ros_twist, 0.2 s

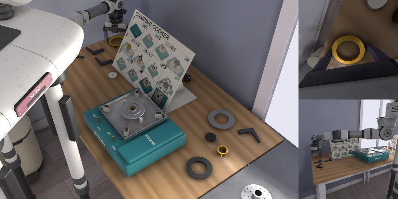R 929 80 13, 0 1 -100, 20 -98 -1, 110. Base. Camera -449 -674 1089, 66 28 -70, 38 -93 -1

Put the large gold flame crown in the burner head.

twist: {linear: {x: -0.002, y: 0.000, z: -0.001}, angular: {x: 0.00, y: 0.00, z: 0.00}}
gripper: {position: 0.070}
cmd_vel: {linear: {x: 0.000, y: 0.000}, angular: {z: 0.00}}
